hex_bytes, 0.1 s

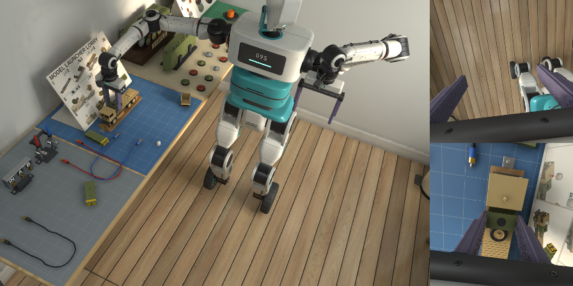R -365 1326 1415, 0 100 0, -91 0 41, 49. L 454 1007 1099, 0 100 0, -91 0 42, 128. Base. Camera 2191, 6 74 67, 100 -9 0

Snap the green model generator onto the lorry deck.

7FF801804800800800B0E800800800800800800000800800800
